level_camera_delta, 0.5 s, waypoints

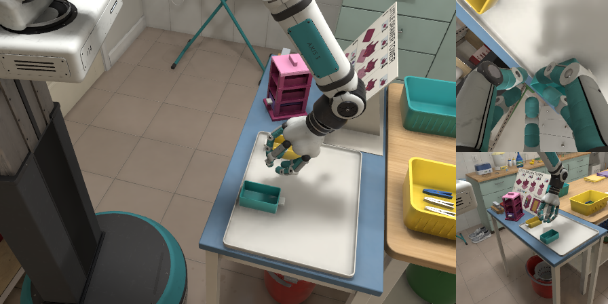R 145 731 694, -45 88 12, -32 -4 -95, 28, tips 0 -22 147, 21 -7 147, 13 18 147, -13 18 147, -21 -7 147. Base. Camera 830, 2 71 70, 100 -3 0

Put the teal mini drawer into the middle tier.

R499506460489522515499t500501500i501499500m499500500r501499500l499499500 B500500500
